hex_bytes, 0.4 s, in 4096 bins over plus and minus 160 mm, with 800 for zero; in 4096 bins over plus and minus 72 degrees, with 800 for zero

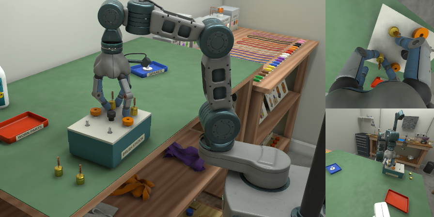R -124 491 1031, 0 100 0, -76 0 -65, 12, tips 0 -15 157, 66 0 158, 0 16 156, -66 0 158. Base. Camera 1653, 2 44 90, 100 -5 0

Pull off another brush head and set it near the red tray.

8018157F97EA786808FF5800800800800800800800800800800800800800800800
